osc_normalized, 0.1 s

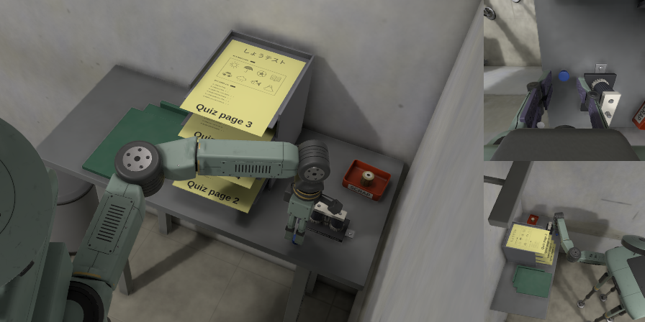R 679 358 859, 0 0 -100, 43 90 0, 44. Base. Camera 461 -417 1982, 6 66 -75, 100 -3 5

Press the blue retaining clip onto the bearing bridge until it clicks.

[0.001, -0.002, -0.011, 0.000, 0.000, 0.000, 0.26, 0.000, 0.000, 0.000]
